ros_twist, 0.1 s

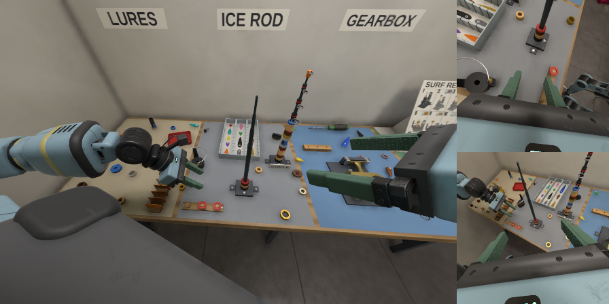R 414 -50 332, 38 68 -63, 87 -49 0, 110. L 417 246 87, 33 -55 -77, -86 -52 0, 46. Base. Head 26 46. Camera 202 35 505, 63 30 -72, 44 -90 0

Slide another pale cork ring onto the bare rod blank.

right_twist: {linear: {x: 0.000, y: 0.000, z: 0.000}, angular: {x: 0.00, y: 0.00, z: 0.00}}
right_gripper: {position: 0.110}
left_twist: {linear: {x: -0.140, y: 0.192, z: 0.009}, angular: {x: 0.10, y: 0.10, z: -0.08}}
left_gripper: {position: 0.046}
cmd_vel: {linear: {x: 0.000, y: 0.000}, angular: {z: 0.00}}
head: {pan: 0.00, tilt: 0.00}
